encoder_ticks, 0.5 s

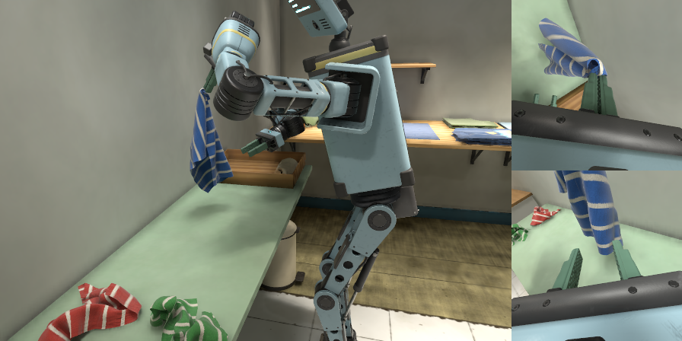R joints 77 16 -98 130 -8 -73 79, 352 116 195, 66 67 -34, 70 -71 -3, 45. L joints 112 54 -57 125 84 -102 127, 439 229 430, 56 -10 -82, 70 -48 53, 2. Torso joints 485. Base. Camera -32 1307 548, 27 -91 -32, -96 -28 -3
2926,2227,936,3527,1961,1222,2945,45,3317,2659,1395,3467,3006,892,3491,2,485,0,0,2048

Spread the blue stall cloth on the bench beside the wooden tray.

2926,2227,935,3527,1960,1222,2945,45,3317,2659,1395,3467,3006,892,3492,0,485,0,0,2048
